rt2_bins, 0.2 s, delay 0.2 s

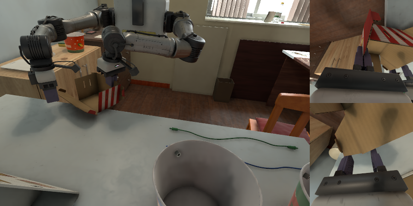R 695 -164 915, 3 3 -100, 73 68 4, 45. L 580 18 942, -10 -18 -98, 88 -47 -1, 1. Base. Camera 1188 298 1250, -84 -14 -52, -19 98 5

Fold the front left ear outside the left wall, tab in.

0 113 134 132 130 128 109 132 128 128 128 128 128 128 253 128 128 128
